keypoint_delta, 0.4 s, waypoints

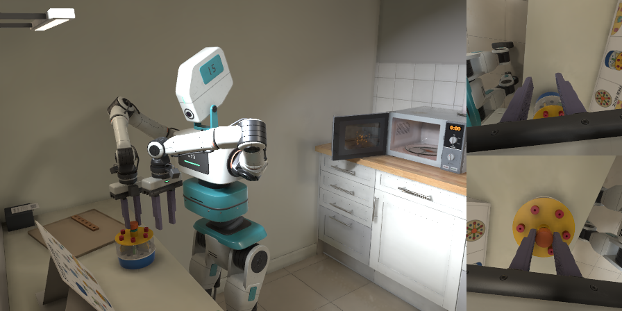R -391 622 1309, 0 100 0, 75 0 66, 32. L -242 559 1175, -1 100 0, -67 0 -74, 44. Base. Camera 778, -1 27 96, 100 3 0

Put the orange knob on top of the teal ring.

R500501500489500491510500509 L500499500500501500501500500 B500500500
